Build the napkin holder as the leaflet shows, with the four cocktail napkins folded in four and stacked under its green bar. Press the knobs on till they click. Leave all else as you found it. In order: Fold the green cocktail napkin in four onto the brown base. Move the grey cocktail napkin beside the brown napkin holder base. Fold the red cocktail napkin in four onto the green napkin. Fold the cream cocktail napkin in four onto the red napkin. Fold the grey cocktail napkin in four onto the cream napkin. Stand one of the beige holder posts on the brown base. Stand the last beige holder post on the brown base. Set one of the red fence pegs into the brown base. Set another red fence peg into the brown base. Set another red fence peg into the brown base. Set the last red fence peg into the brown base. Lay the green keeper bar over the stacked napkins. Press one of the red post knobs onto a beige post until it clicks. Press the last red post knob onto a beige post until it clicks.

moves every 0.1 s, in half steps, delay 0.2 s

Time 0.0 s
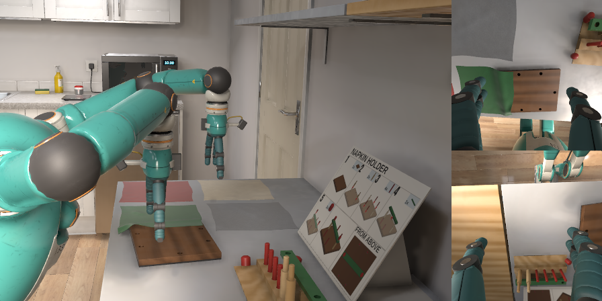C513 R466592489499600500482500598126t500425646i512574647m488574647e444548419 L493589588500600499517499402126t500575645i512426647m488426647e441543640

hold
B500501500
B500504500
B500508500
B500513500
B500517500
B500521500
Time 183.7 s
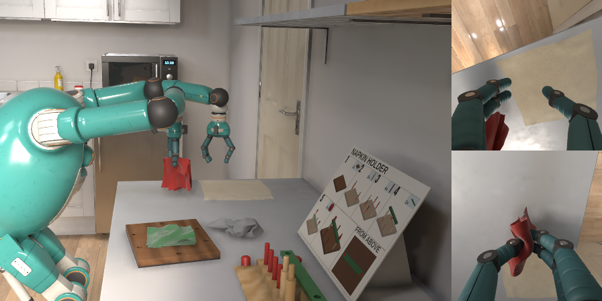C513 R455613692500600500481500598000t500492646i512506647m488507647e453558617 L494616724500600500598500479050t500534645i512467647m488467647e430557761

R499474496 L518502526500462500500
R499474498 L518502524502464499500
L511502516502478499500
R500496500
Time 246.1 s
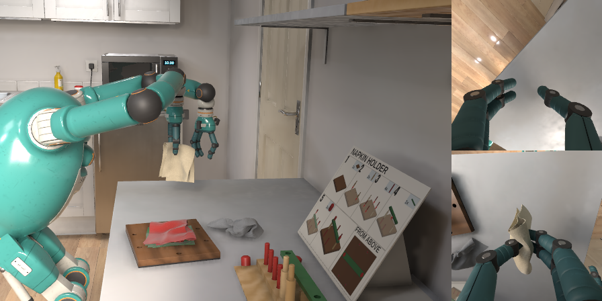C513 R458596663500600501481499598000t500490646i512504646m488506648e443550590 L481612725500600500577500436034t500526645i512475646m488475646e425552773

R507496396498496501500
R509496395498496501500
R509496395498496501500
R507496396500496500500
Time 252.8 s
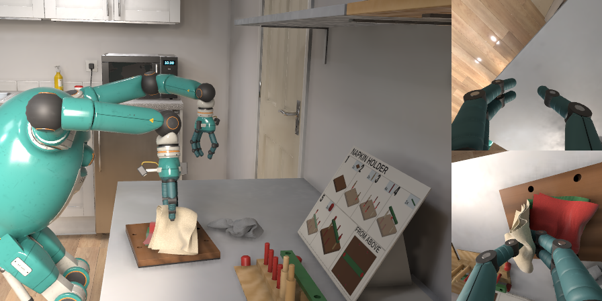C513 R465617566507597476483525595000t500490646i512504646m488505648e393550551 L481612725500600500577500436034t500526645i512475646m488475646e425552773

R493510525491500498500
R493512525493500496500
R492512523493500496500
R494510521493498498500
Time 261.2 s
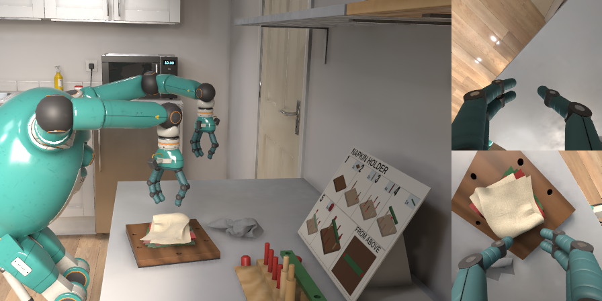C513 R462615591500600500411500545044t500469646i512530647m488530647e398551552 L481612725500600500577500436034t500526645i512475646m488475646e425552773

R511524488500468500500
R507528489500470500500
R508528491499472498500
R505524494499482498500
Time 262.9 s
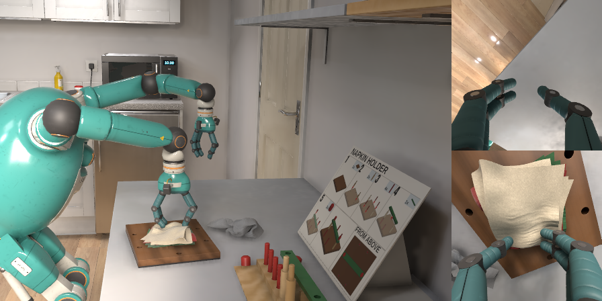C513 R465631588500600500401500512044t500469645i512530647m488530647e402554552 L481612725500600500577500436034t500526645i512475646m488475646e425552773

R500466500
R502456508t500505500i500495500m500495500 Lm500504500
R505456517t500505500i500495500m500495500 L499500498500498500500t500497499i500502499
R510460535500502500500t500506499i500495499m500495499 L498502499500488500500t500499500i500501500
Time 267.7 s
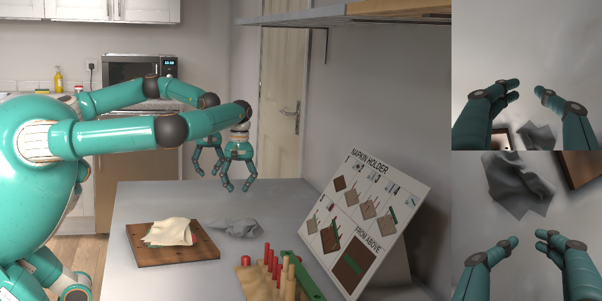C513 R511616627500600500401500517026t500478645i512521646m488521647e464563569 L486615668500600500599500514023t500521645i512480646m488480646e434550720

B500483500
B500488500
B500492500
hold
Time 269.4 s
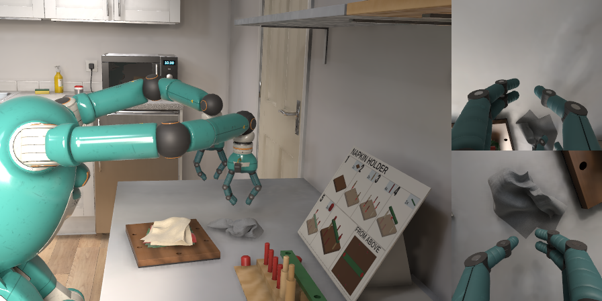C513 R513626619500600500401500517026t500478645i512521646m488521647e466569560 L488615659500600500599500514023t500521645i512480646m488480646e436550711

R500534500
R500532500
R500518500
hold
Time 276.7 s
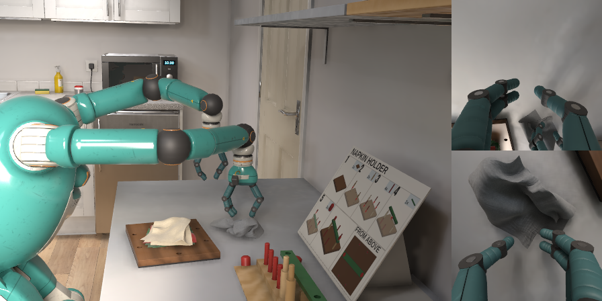C513 R514632618503600497405504532040t500471645i512529646m488528646e466571561 L488615659500600500599500514023t500521645i512480646m488480646e436550711

R507494496494534493500
R507494494494534493500e498486509
R507496494494532493500
R505500496495532491500
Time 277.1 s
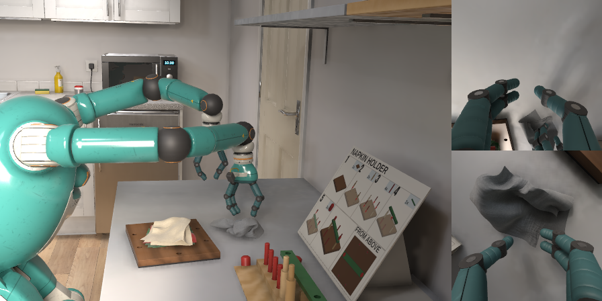C513 R516631617506599491418510557043t500469646i512530647m488530647e466569563 L488615659500600500599500514023t500521645i512480646m488480646e436550711

R505504496495534491500
R506504498495534489500
R506504498495532489500
R505504496495530491500
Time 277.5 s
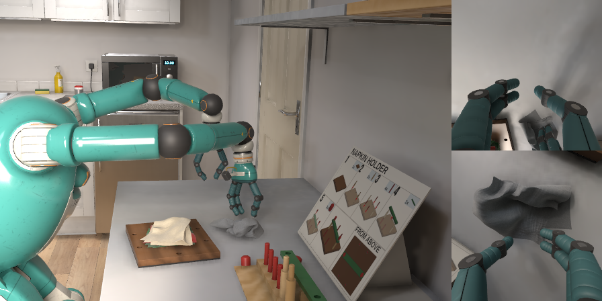C513 R517631616509598485436517575043t500469645i512530647m488530647e466568565 L488615659500600500599500514023t500521645i512480646m488480646e436550711

R503508497498520494500
R502514499
R500518500
R500516500
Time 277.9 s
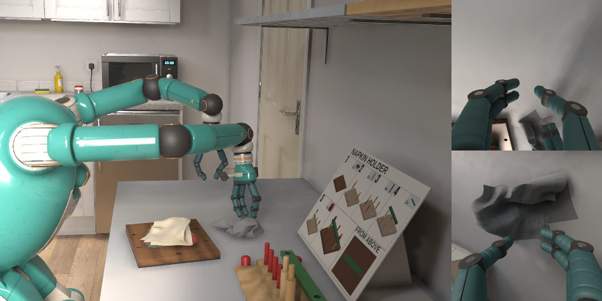C513 R518632615511597481451523584043t500469645i512530647m488530647e466569567 L488615659500600500599500514023t500521645i512480646m488480646e436550711

R500514500
R500510500
R500510500
R500508500501500502500
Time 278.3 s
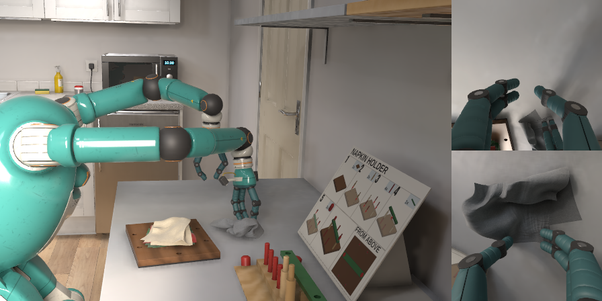C513 R518635615512597481451523584043t500469645i512530647m488530647e466571567 L488615659500600500599500514023t500521645i512480646m488480646e436550711

R501508498508500506500
R501506498517500509500
R503508495522500512500i500501500
R503508495522500512500
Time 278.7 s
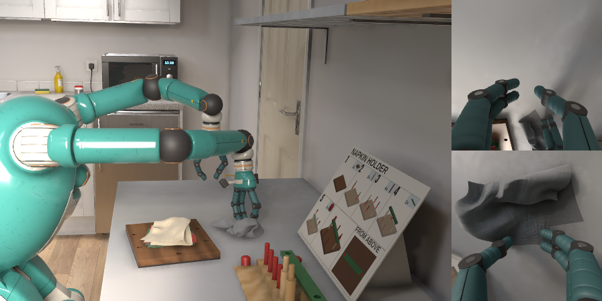C513 R518637615509598485450518585043t500469645i512529647m488530647e466572565 L488615660500600500599500514023t500521645i512480646m488480646e436550711

R501506496513500509500
hold
R500502500
hold
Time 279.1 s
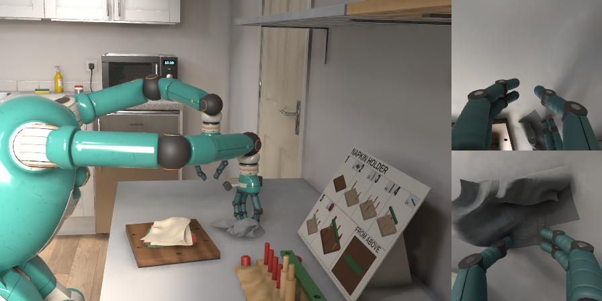C513 R518638615501600497450503586043t500469645i512529646m488530646e466574561 L488615659500600500599500514023t500521645i512480646m488480646e436550711

Ri500502501
R500504500502500501500
R500506500507500502500
R500506500505500503500
hold
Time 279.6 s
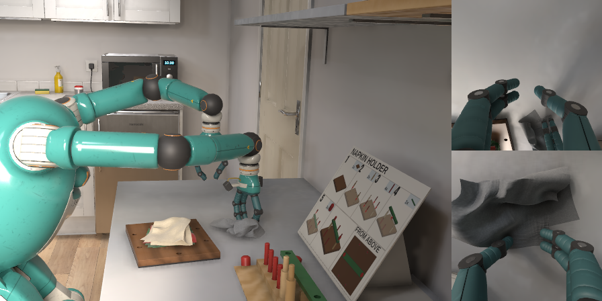C513 R518638615501600498450502586043t500469645i512529646m488530646e466575561 L488615659500600500599500514023t500521645i512480646m488480646e436550711

R500504500
Rt500499500
Ri500503501
hold
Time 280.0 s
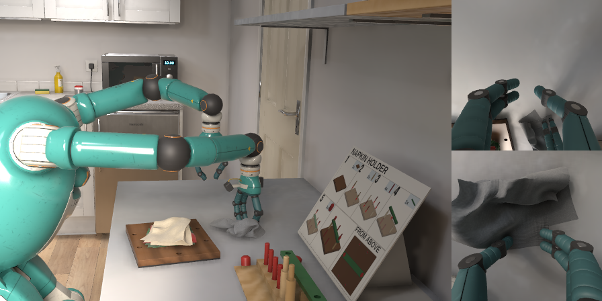C513 R518638615500600501449499586043t500469645i512529647m488530646e466575561 L488615659500600500599500514023t500521645i512480646m488480646e436550711

Rt500504500i500497500m500496500
Ri500495500m500495500
Rt500505500
Rt500505500i500495500m500495500
Rt500505500i500495500m500495500
Rt500505500
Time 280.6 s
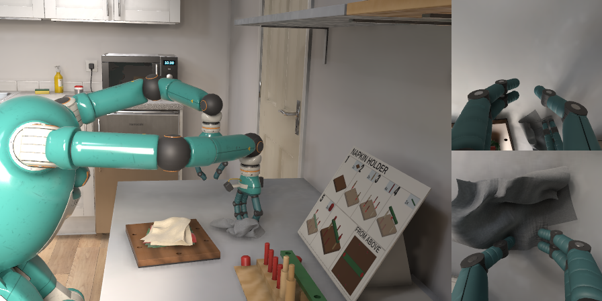C513 R518638615500600501449499586035t500473645i512526646m488525646e466575561 L488615659500600500599500514023t500521645i512480646m488480646e436550711

Rt500504500i500496500m500496500
Rt500504500i500496500m500496500
Rt500504500i500496500m500496500
Rt500499500i500496500m500496500
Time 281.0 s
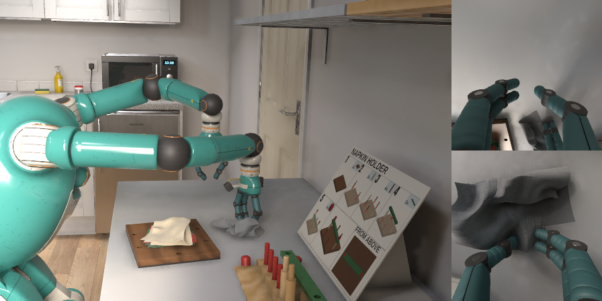C513 R518638615500600500450500586024t500479645i512521646m488519646e466575561 L488615659500600500599500514023t500521645i512480646m488480646e436550711

Ri500496500m500496500
Ri500496500m500496500
Ri500495500m500496500
Rm500496500
Ri500495500m500496500
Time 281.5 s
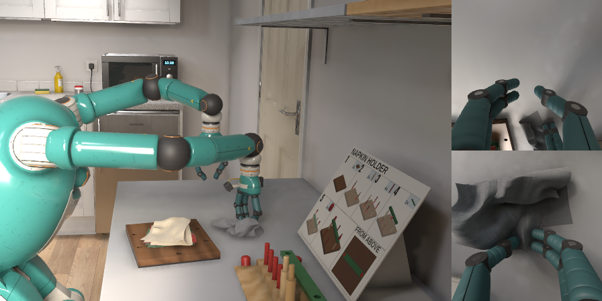C513 R518638615500600500450500586018t500479645i512516646m488514646e466575561 L488615659500600500599500514023t500521645i512480646m488480646e436550711

Ri500495500m500496500
Ri500495500m500495500
Ri500495500m500495500
Ri500495500m500495500
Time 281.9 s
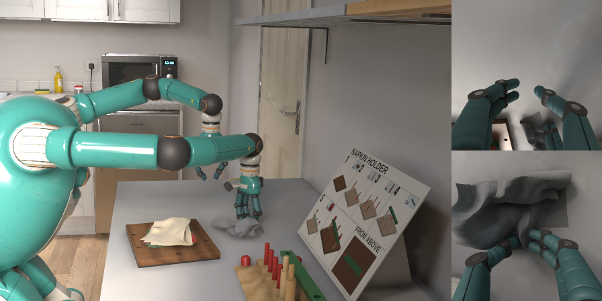C513 R518638615500600500450500586013t500479645i512510647m488509646e466575561 L488615659500600500599500514023t500521645i512480646m488480646e436550711

Ri500495500m500495500
Rt500499501i500495500m500495500
Ri500495500m500495500
Ri500499499m500499499
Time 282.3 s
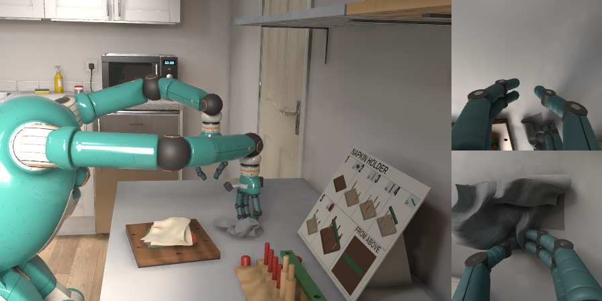C513 R518638615500600500450500586008t500479645i512505647m488503647e466575561 L488615659500600500599500514023t500521645i512480646m488480646e436550711

Rt500506499i500495498m500496498
Rt500512496i500491496m500492496
Rt500515494i500489495m500490495
Ri500491496m500491496
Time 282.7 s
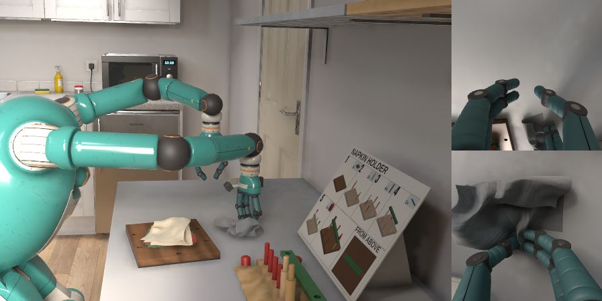C513 R518638615500600500450500586002t500482645i512502646m488500645e466575561 L488615659500600500599500514023t500521645i512480646m488480646e436550711

Rt500511496
hold
hold
Ri500492496
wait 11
R500500500
R500494500
R499490498
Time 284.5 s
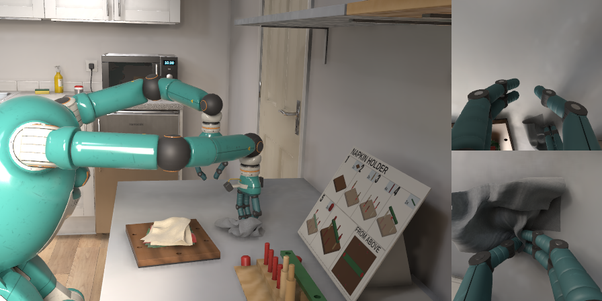C513 R518638615500600500450500586000t500485644i512499645m488498645e466575561 L488615659500600500599500514023t500521645i512480646m488480646e436550711

R499486498m500491496
R499482498500504500500e499482496
R498478499500506500500t500511496
R497476497500508500500i500492496
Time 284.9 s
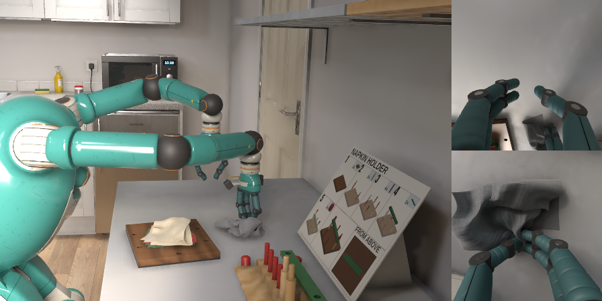C513 R518635614500600500451500587000t500485644i512498645m488498645e466573560 L488615659500600500599500514023t500521645i512480646m488480646e436550711

R497476497500508500500
R498474494500508500500
R496474493500508500500
R493474490500512500500
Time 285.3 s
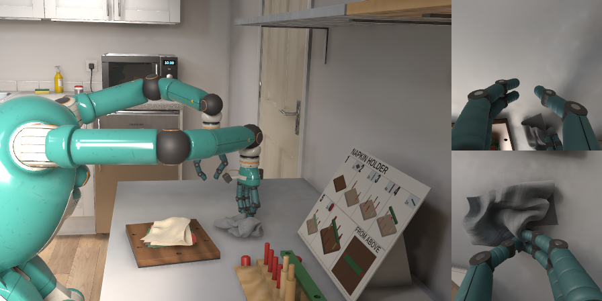C513 R517630613500600500456500590000t500485644i512498645m488498646e466570559 L488615659500600500599500514023t500521645i512480646m488480646e436550711

R492474486500516500500
R492472481500518500500
R490472480500518500500
R489472478500518500500
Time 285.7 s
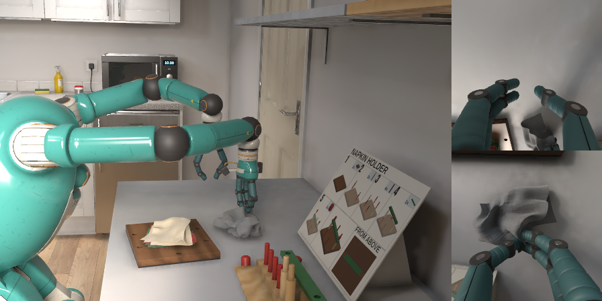C513 R516625611500600500464500593000t500485644i512498645m488498646e466568556 L488615659500600500599500514023t500521645i512480646m488480646e436550711

R489474478500518500500
R489476476500520500500
R486480475501520502500
R486482475501520502500
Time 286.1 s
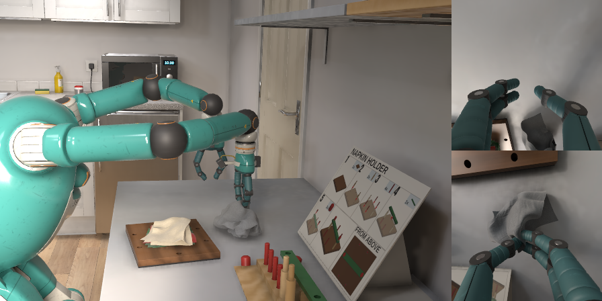C513 R513619606500600500479500598000t500485644i512498645m488498646e464564549 L488615659500600500599500514023t500521645i512480646m488480646e436550711

R486482473498520501500
R485482471498520501500
R486484475500518500500e490482472
R492490486500512500500e493488483
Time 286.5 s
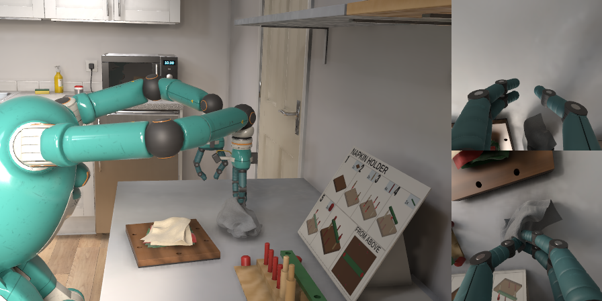C513 R510615600500600500494500600000t500485644i512498645m488498646e463562542 L488615659500600500599500514023t500521645i512480646m488480646e436550711

R498496494e496496493
hold
hold
hold
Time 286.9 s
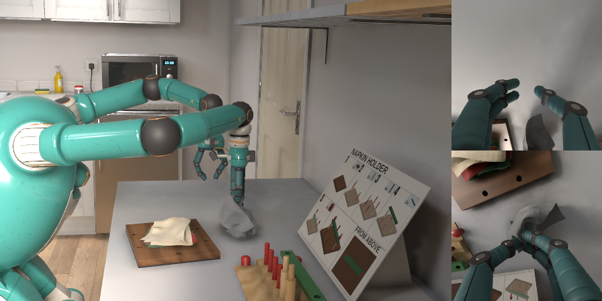C513 R509613598500600500500500600000t500485644i512498645m488498646e462560540 L488614659500600500599500514023t500521645i512480646m488480646e435550711

hold
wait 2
R496500493504508501500 L508502485500516500500t500502500i500498500m500498500
R493500483509514503500 L516504468500532500500t500510500i500490500m500490500
R493502477512518505500 L518506461500538500500
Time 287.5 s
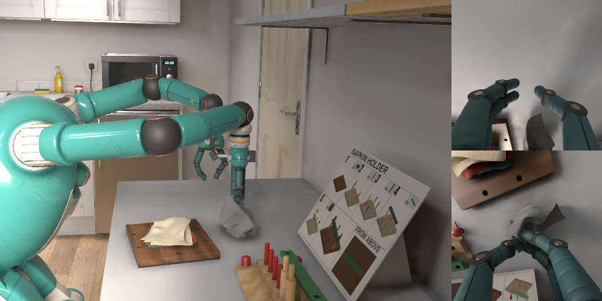C513 R509613598500600501502499600000t500485644i512498645m488498646e461560539 L489615659500600500600500510024t500521645i512480646m488480646e436550710

R491502478512518505500 L518506463500538500500
R492502479511518503500 L518506463500538500500
R492502479511516503500 L518506463500538500500
R492502479511516503500 L516508464500538500500
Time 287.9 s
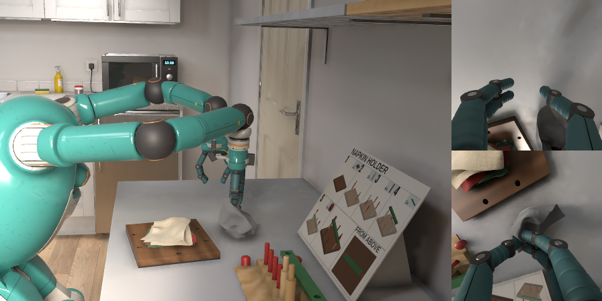C513 R507613593498600509513492599000t500485644i512498645m488498646e459561533 L492616651500600500599500485042t500530646i512471646m488471647e439552704

R492500481512518505500 L516508464500538500500
R491502484510518505500 L517508466500538500500
R492504486508518506500 L517508466499536498500
R492504486508518506500 L515510466499534498500
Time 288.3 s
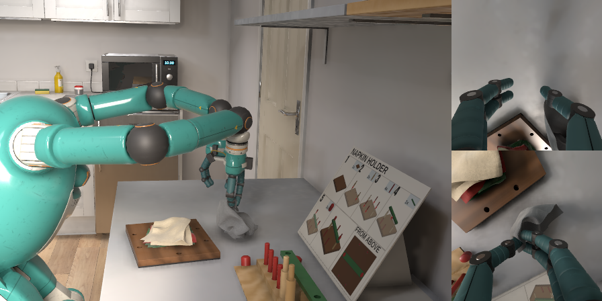C513 R505614589496598518528484595000t500485644i512498645m488498646e455562525 L496618643500600500589500454043t500531646i512470646m488470647e443556693

R492504486508518506500 L516512468500534500500
R492504488509518508500 L516512468500534500500
R492506488509518508500t500512495 L516512468500534500500
R492506486508518506500 L513512467500534500500
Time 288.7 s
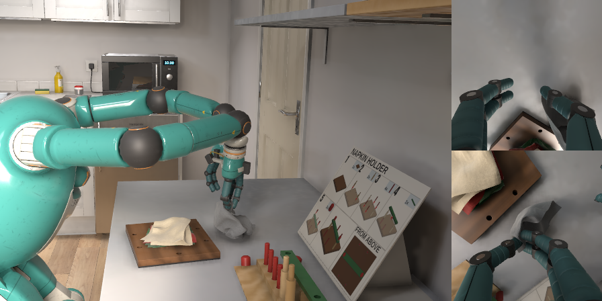C513 R503615586495597525541480589000t500485644i512498645m488498646e453563520 L500620635500600500574500433043t500531646i512470646m488470647e444559685

R492504486508518506500 L513512467500534500500
R492504488508518506500 L516512468500534500500
R493504490508516506500 L516514470500532500500
L515518473499520498500
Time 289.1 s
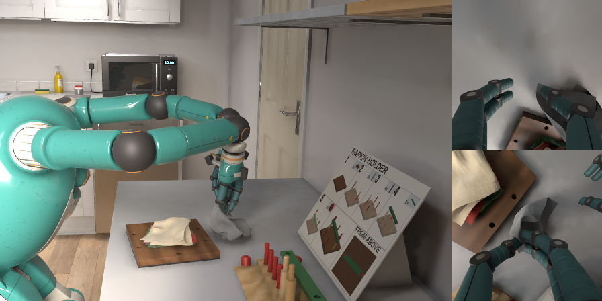C513 R502616584494595531554477581000t500485644i512498645m488498646e449564515 L503623628499600500555500416043t500531646i512470646m488470647e445563674

R497502497502504501500 L513520473
L512522476
R499500498500500500500 L512524476
L513524475
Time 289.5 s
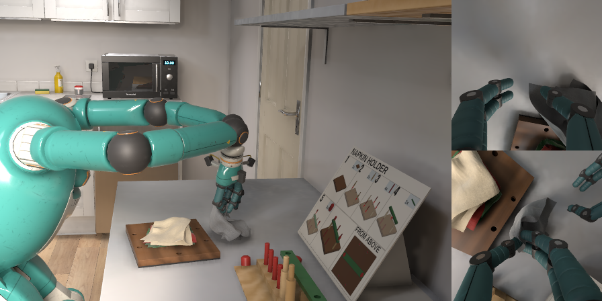C513 R501616583494594534558476578000t500485644i512498645m488498646e448564514 L506627623500600500547500412043t500531646i512470646m488470647e444567664

L512522478
L506514486
hold
hold
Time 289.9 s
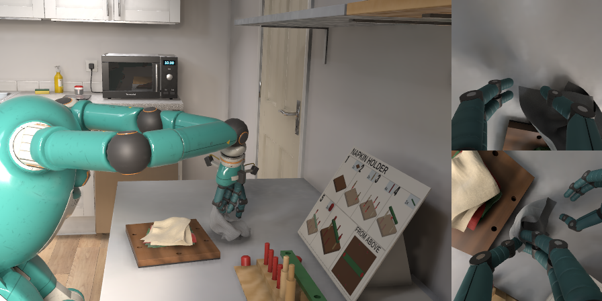C513 R501616583494594534558476578000t500485644i512498645m488498646e448564514 L508632618500600500547500412043t500531646i512470646m488470647e440572650

hold
hold
R502498501 L497498503496486501500
R504496505 L494496508492472500500
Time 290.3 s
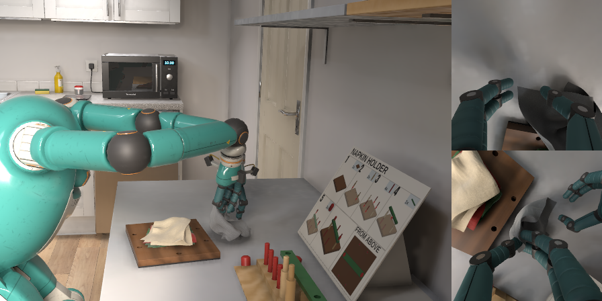C513 R501616583494594534558476578000t500485644i512498645m488498646e448564514 L508632618500600500547500412043t500531646i512470646m488470647e440572650

R506494507e504492505 L494496514488466501500
R506496505 L491496511488466501500
R505496503 L490494509488466501500
R505496503 L490496509488466501500
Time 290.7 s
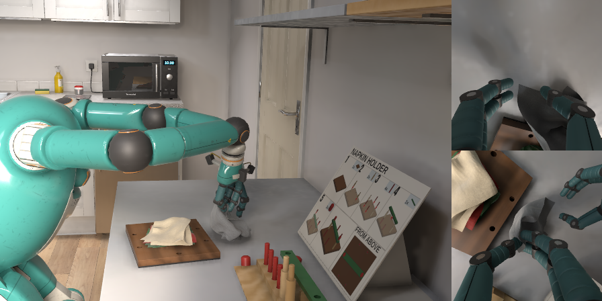C513 R502615584494594534558476578000t500485644i512498645m488498646e449563515 L506630620500600493566494425043t500531646i512470646m488470647e444569665

R506494505 L491494511488464503500
R506494505 L491494511488464503500
R506496505 L491496511488466501500
R506496505 L490498509488466501500
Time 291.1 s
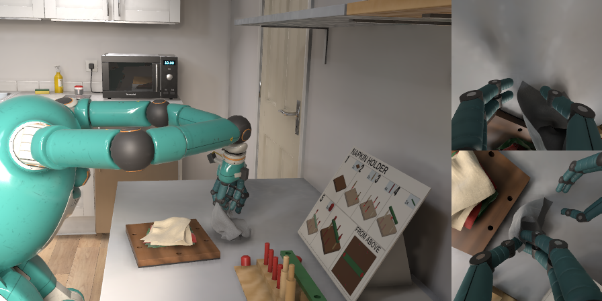C513 R503614585494594534558476578000t500485644i512498645m488498646e450563516 L505629622501599485582491443043t500531646i512470646m488470647e445568675

R506496505498504501500 L492500507487466506500
R506494505496508501500 L493502504488466508500
R506496505496508501500 L495502504488464508500
R506496507496508501500 L492502502486464510500
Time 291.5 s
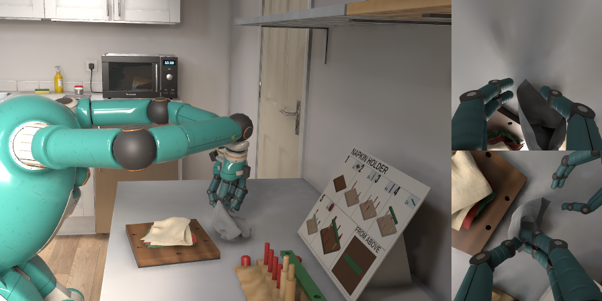C513 R504613586494594533559477577000t500485644i512498645m488498646e451563517 L503629623503597477594489466043t500531646i512470646m488470647e445567685

R506496507497510503500 L492504502486466510500
R506494507495510504500 L492504502488466510500
R506494505494508502500 L492504500488464508500
R506496505496508501500 L492504502486464508500e496498530
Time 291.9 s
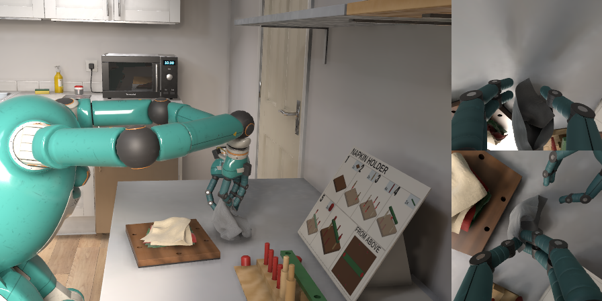C513 R506612587495595530566481573000t500485644i512498645m488498646e452562520 L501629624504595468600495496043t500531646i512470646m488470647e444569692

R506496507497510503500 L493504504486466510500
R506496507497508503500 L492502502488468510500
R503496503498504501500 L494502502493480506500
R500500500
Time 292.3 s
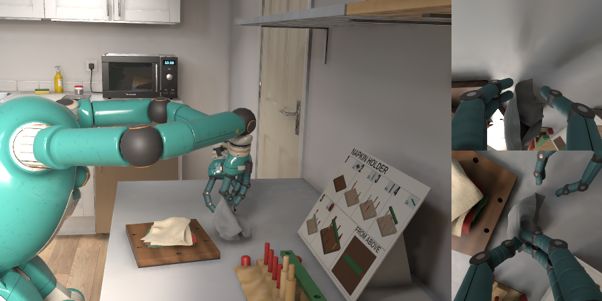C513 R507611588495596528570484569000t500485644i512498645m488498646e454562522 L499630624507592461597502522043t500531646i512470646m488470647e443568699

hold
L502500499500500500500
hold
L499500498498500499500t500496500i500504500m500504500
